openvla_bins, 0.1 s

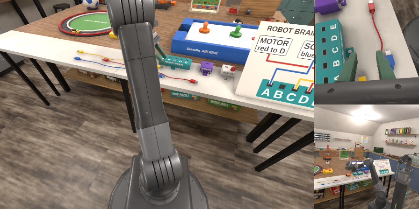R 28 -236 715, 64 68 36, -44 70 -56, 33. Base. Camera 457, 0 -66 -75

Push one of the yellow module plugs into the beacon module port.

119 125 136 123 127 120 76 128 128 128
